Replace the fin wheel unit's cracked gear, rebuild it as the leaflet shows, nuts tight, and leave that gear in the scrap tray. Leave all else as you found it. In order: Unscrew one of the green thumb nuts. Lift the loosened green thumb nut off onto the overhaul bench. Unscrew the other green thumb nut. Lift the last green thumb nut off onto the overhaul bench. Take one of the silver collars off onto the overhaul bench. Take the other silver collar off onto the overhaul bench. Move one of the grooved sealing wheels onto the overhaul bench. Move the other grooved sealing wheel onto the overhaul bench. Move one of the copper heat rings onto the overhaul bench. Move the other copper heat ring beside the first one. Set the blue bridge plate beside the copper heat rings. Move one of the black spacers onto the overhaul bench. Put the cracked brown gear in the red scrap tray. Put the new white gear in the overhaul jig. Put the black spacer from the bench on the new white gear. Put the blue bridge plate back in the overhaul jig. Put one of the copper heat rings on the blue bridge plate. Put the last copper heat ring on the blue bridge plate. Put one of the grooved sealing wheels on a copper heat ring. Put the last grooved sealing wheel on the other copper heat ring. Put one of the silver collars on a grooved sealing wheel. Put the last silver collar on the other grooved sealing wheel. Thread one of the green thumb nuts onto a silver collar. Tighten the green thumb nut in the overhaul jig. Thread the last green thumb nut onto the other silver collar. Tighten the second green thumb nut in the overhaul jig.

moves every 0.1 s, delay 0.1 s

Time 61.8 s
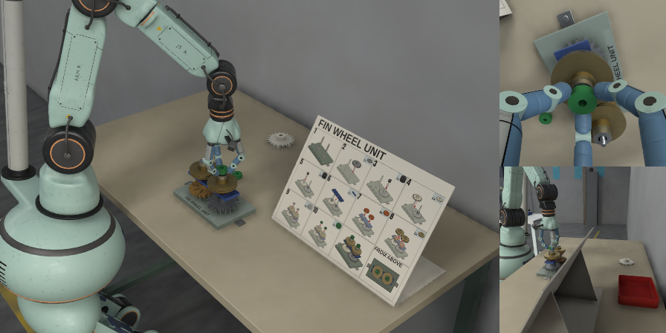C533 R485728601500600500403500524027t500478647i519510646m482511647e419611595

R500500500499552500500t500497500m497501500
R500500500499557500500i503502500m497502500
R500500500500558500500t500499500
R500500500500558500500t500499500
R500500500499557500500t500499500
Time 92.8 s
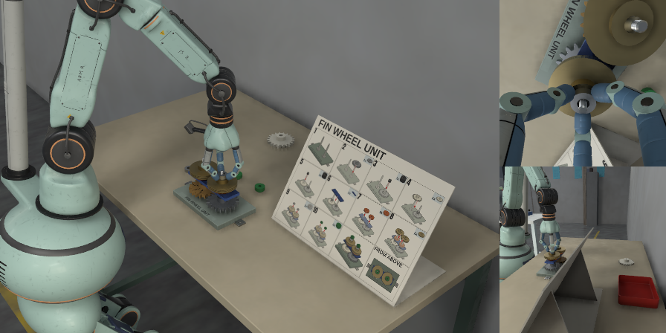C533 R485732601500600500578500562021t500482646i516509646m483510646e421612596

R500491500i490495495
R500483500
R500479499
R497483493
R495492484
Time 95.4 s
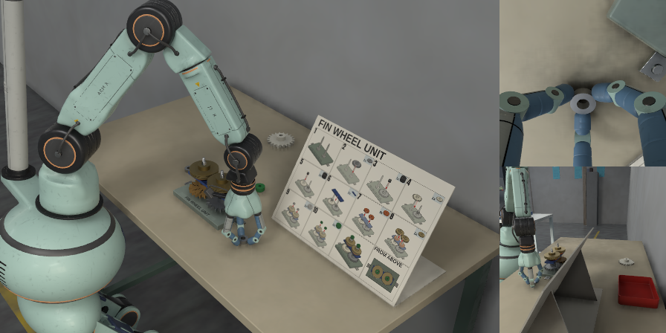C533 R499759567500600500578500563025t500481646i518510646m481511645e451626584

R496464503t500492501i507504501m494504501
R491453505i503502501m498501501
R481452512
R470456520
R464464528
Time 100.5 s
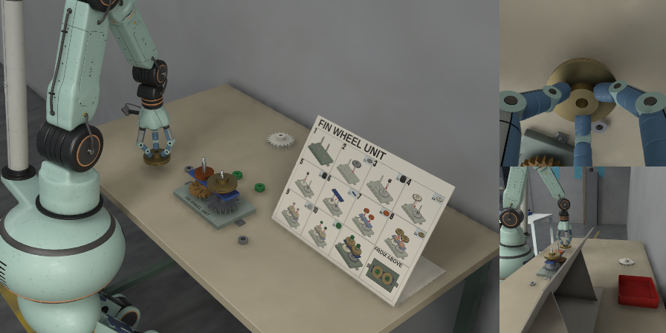C533 R435748653500600500578500562028t500478646i518511646m480512646e415613610

R497515501
R500507499
hold
hold
R500501500t500512495i486492493m515489492
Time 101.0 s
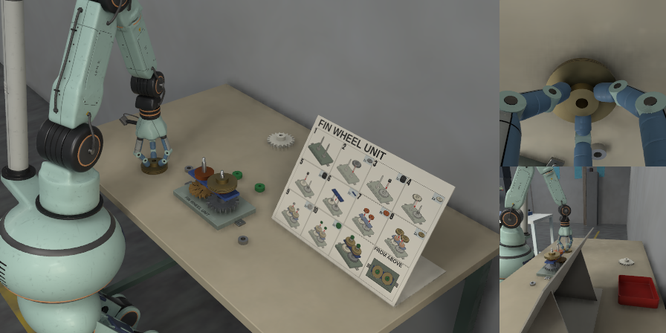C533 R433756655500600500578500562028t500478646i518511646m480512646e418616618

R500501500500499500500t500504498i495497498m505496498
Rt500499500i501501500m499501500
R500499500500500500500t500497500i503502500m497502500
R500489500t500495500i504502500m496503500
R501476498t500493500i506504500m494503500
R508464492t500495500i505503500m496502500
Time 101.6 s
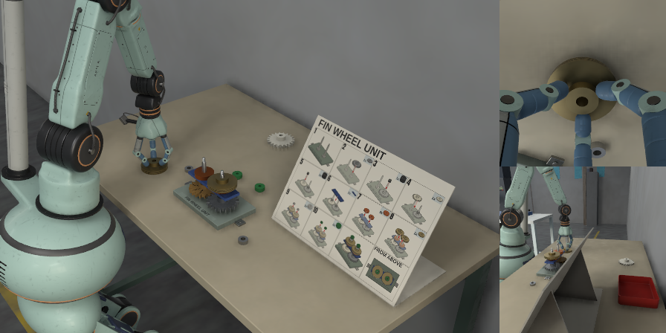C533 R433754655500600500578500563035t500474646i521512646m478513646e417616616

R517457483t500498500
R527458473
R536464464
R541471459
R544476457
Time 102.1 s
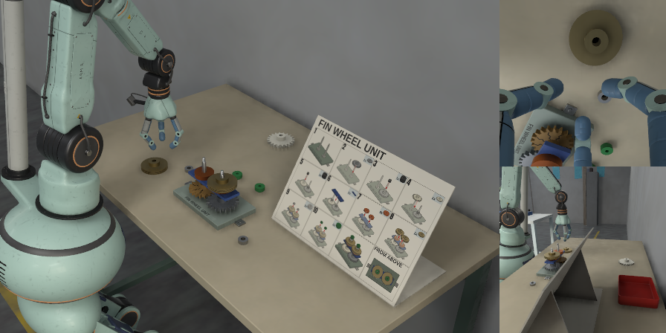C533 R443733644500600501578499563044t500470646i526515646m474515646e407609595

R544480456
R546483454
R546488454
R546491454
R544495455499501500500
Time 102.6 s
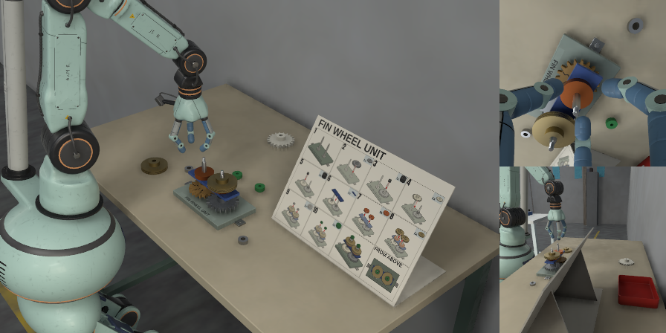C533 R467723620500600501578500563045t500470646i526515646m474515646e404608593

R540500459
R530507470499500499500
R519513481
R509517491
R503518497
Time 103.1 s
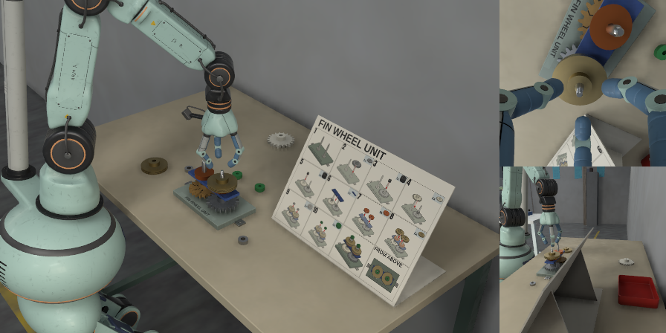C533 R485724602500600501578500563045t500470646i526515646m474515646e415610595

R500512500
hold
hold
hold
R500508500t500505500i497498500m504498500
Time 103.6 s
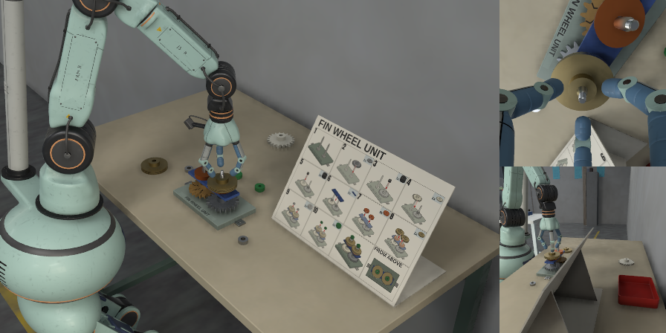C533 R485728601500600500578500562045t500470646i526515646m474515646e419611595

R500515500
R500515499t500505500i497498500m504498500
R500511499t500505500i497498500m504497500
R500506500t500504500i497498500m504497500
Rt500504500i497498500m504497500
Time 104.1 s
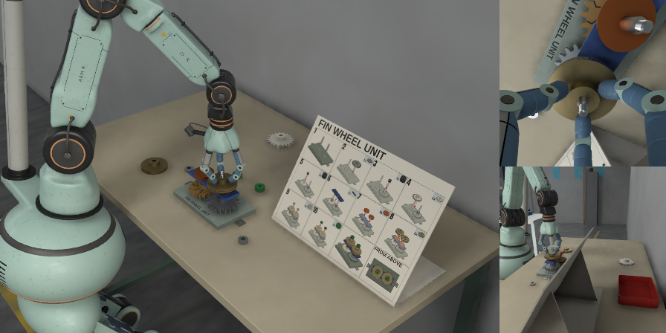C533 R485734601500600500578500562035t500476646i523513646m478513646e423612596

Rt500499500i496498500m499500500
Rt500501500i499500500m501499500
Rt500508497i492496496m509495496
Rt500514494i485492492m517491492
Rt500517492i481489490m521488489
R500499500
R500495500
R500490500
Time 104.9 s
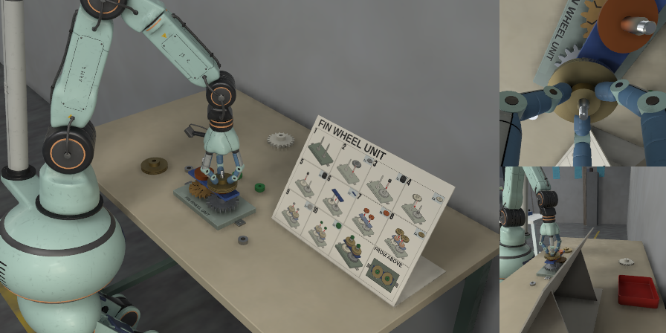C533 R485735601500600500578500562028t500479646i520511646m480511646e423612596

R500478500
R500468500
R500467500
R500474496
R498486484
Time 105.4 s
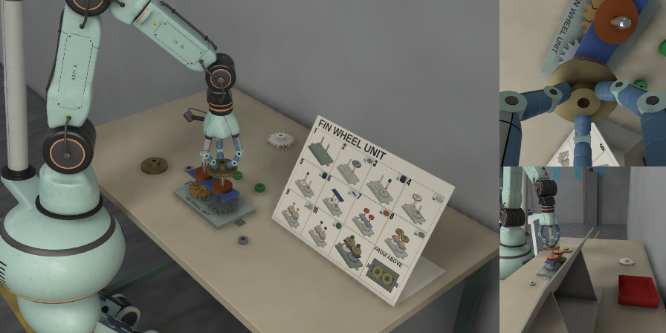C533 R485722600500600500578500562028t500479646i520511646m481511646e415610595

R495495470
R495504456
R499510446
R506514443
R513518445
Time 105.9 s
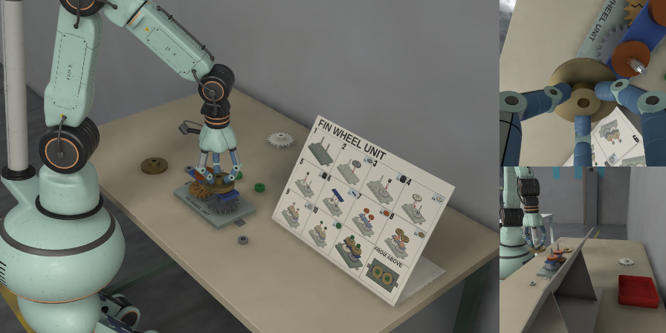C533 R484723579500600501578499562028t500479646i520511646m481511646e414610593

R522521449
R530524453
R537526460
R542528466
R545530473i480491490
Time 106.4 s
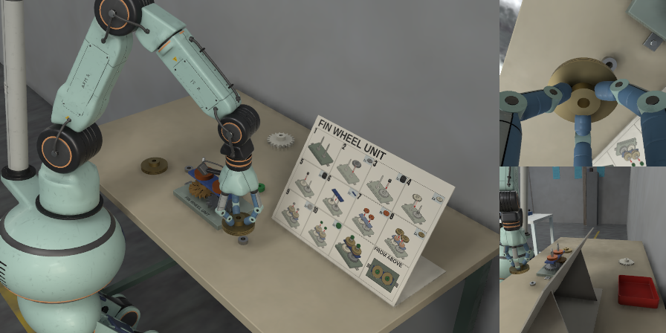C533 R499736554499600501578500562028t500479646i520511646m481511646e436617583

R543532479
R533532487
R522530493
R512524497
R504516500
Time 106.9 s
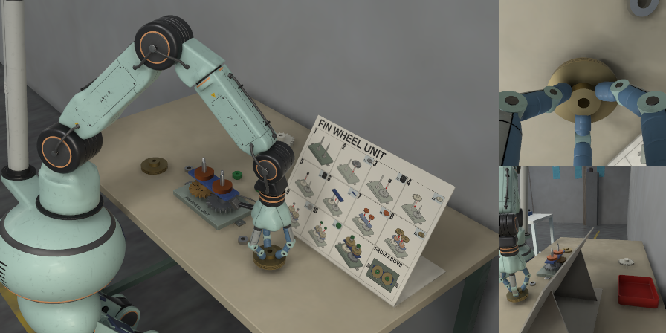C533 R516753546499600500578500563028t500479646i520511646m481511646e457632573

R500507501
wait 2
R500502500t500511495i485493493m515491493
Rt500504499i495497498m505497498
Rt500499500i501500500m499501500
R500501500t500497500i503502500m497502500
R500492500t500495500i504503500m496502500
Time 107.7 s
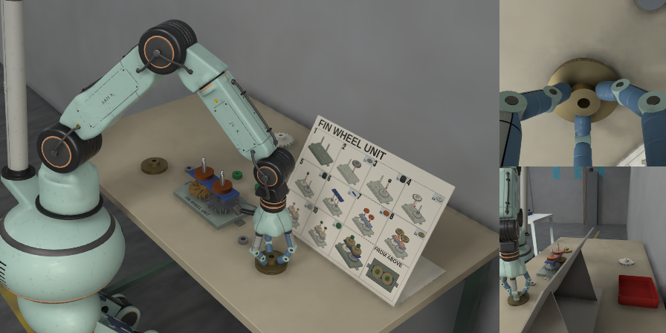C533 R517755546500600500578500563030t500478646i521512646m480512646e459634573

R499480501t500481500i515509500m485508500
R492470506t500483500i513507500
R483465512t500489500i509505500m490506500
R472466521
R463467529
